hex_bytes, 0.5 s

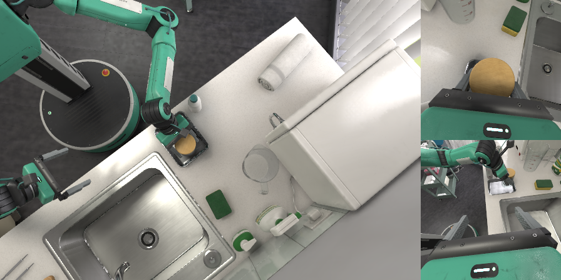R -400 895 44, 61 66 45, 63 -5 -78, 110. L -83 1082 127, 41 80 -43, -72 -1 -70, 72. Camera 1162, 0 99 14, 100 0 0

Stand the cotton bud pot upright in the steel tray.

8038038068018007FF0007568028CA8018007FF636
